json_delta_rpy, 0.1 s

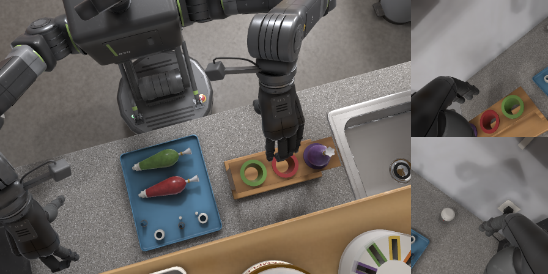R 562 -201 1254, 1 1 -100, 100 0 1, 96, tips 15 -12 123, 23 106 124, 6 106 125, -10 40 66, -21 39 60. L 471 240 1257, 1 1 -100, -100 0 -1, 96, tips 15 12 123, 21 -106 124, 4 -106 125, -13 -107 122, -28 -104 102. Base. Camera 566 93 1913, -17 4 -99, 26 97 -1

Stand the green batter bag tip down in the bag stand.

{"right": {"position": {"x": 4.6, "y": 2.8, "z": -1.6}, "rotation": {"roll": -0.1, "pitch": 0.2, "yaw": 0.0}}, "left": {"position": {"x": 4.6, "y": 2.8, "z": -2.3}, "rotation": {"roll": -0.1, "pitch": 0.2, "yaw": 0.0}}, "base": {"forward": 1.3, "left": 0.8, "turn_left": 0.1}}
